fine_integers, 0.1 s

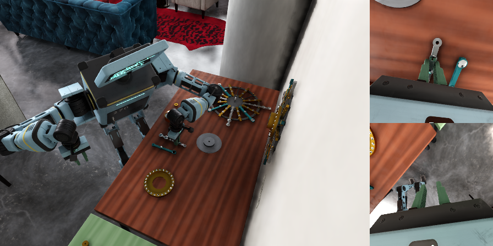R 356 -344 198, 1 0 -100, 0 -100 0, 26. L 394 143 12, 2 -1 -100, 44 -90 1, 11. Base. Camera 1120 -301 1120, -55 38 -74, 57 82 0
35579,-34437,19764,31383,12,90,2595,39415,14347,1236,30503,7143,223,1124,0,0,0

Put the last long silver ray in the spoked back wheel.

35580,-34436,19764,31383,13,90,2595,39415,14348,2036,30497,7140,223,1,0,1,0
